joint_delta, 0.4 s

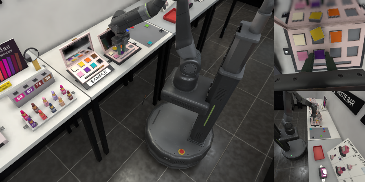R joints -16 26 96 0 58 29, 484 53 888, 0 1 -100, -24 -97 -1, 29. Torso joints 353. Camera -49 921 1708, 28 -58 -77, -89 -45 1

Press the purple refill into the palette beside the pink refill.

R501500500501500499499
